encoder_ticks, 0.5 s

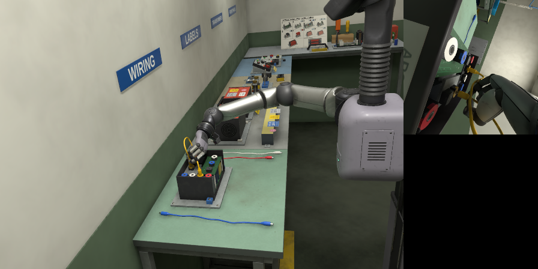R joints 87 49 85 78 -26 -45 -141, 608 -70 964, 69 46 -56, -50 86 8, 0, tips 10 32 90, 16 46 93, 6 37 55, -9 35 48. Torso joints 745. Base. Camera 236 927 1523, 27 -87 -40, -96 -24 -12
3034,2601,3019,2939,1747,1532,441,0,10,32,90,16,46,93,6,37,55,-9,35,48,745,0,0,2048

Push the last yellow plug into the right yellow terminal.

3072,2582,2985,2920,1725,1503,500,11,14,24,90,14,57,91,6,37,63,-9,34,55,745,0,0,2048
